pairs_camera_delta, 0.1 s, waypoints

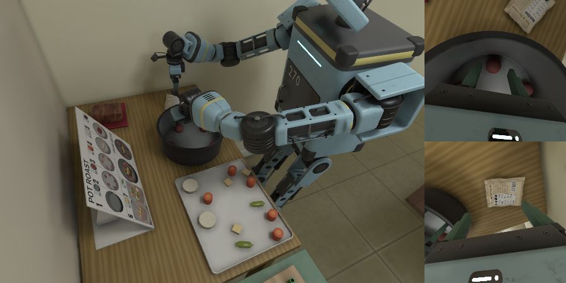R -174 -261 1165, -8 68 72, -19 -72 66, 110. L -139 -89 1090, -31 31 90, 86 -32 41, 57. Base. Camera 808, 8 -68 -72

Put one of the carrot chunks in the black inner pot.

R: position x=+0 y=+0 z=+0 | L: position x=+20 y=-13 z=-55 rotation rx=-2.6 ry=+1.1 rz=-1.3 | base forward=+0 left=+0 turn_left=+0.0
